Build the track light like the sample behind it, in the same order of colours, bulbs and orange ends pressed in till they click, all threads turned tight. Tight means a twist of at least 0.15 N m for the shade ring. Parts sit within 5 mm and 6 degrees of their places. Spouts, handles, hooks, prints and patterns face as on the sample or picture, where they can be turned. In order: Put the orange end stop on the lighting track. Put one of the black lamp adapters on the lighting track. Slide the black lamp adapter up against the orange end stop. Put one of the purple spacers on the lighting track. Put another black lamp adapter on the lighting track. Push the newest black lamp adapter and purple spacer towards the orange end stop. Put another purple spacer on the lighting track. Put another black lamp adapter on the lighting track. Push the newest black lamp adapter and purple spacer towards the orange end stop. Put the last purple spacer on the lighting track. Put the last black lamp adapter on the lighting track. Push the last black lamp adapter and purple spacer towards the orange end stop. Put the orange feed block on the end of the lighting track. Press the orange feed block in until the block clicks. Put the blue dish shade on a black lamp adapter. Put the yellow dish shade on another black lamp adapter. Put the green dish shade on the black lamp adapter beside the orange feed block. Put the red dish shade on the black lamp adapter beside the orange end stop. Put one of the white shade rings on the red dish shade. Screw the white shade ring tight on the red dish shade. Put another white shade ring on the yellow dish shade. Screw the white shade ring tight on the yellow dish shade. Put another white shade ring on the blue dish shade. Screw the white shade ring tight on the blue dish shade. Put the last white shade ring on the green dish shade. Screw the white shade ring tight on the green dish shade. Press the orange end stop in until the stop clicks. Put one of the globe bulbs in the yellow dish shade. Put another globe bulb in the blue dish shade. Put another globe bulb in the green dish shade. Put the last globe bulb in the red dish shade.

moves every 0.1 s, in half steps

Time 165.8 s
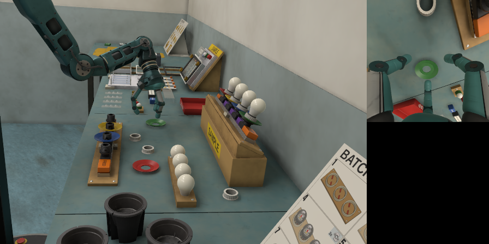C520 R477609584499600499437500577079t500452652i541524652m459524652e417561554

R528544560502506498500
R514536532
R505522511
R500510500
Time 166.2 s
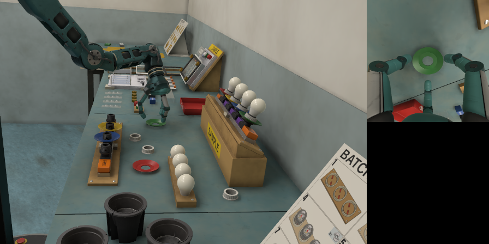C520 R481616592500600500439500579079t500452652i541524652m459524652e422555561

hold
hold
R500502500
hold
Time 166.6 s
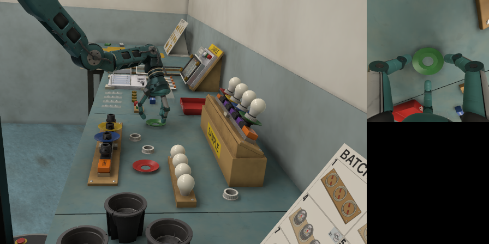C520 R481617592500600500439500579079t500452652i541524652m459524652e422555561

hold
hold
R498506498500502500500
R498514498
R498518498498500502500
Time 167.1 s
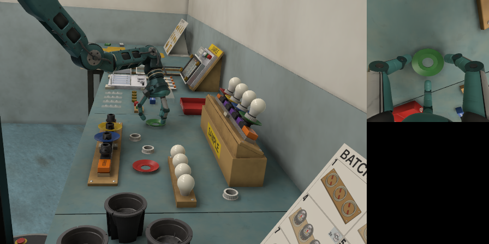C520 R481618592500600500439500579079t500452652i541524652m459524652e422555561

R500516500
hold
hold
hold
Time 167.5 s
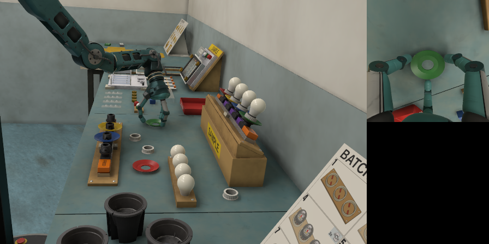C520 R481621592499600500439500579079t500452652i541524652m459524652e423555561

Rt500505500i495497500m505497500
Rt500511500i490494500m510494500
Rt500512500i490494500m510494500
Rt500504500i497498500m503498500
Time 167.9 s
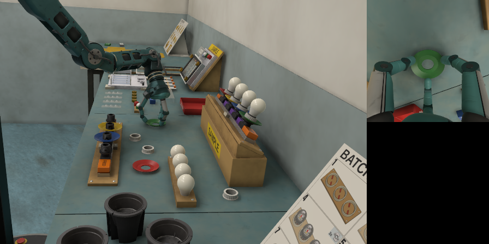C520 R481620592500600500439500579062t500462652i535520653m465520652e423555561

Rt500504499i493496498m507496498
Rt500508498i486492496m514492496
Rt500512497i482490494m518489494
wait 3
R499494492
R501486478
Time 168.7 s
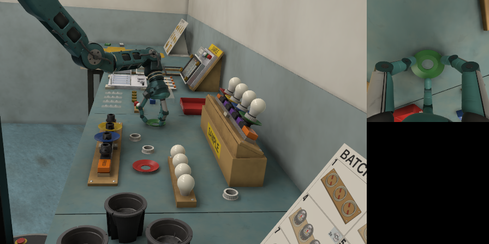C520 R481620592499600500439500579062t500462652i534520652m465520652e422555561

R501478450
R501474421
R499470393
R499466379
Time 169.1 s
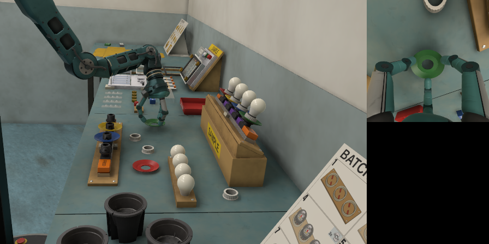C520 R481615576499600500439500579062t500462652i534520652m465520652e418563550

R493466374
R487466375
R477468378
R468468378
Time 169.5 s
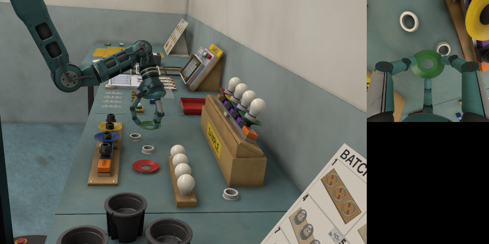C520 R477607550499600500439500579062t500462652i534520652m465520652e410570536

R458468381
R452470384
R447472386
R443474387
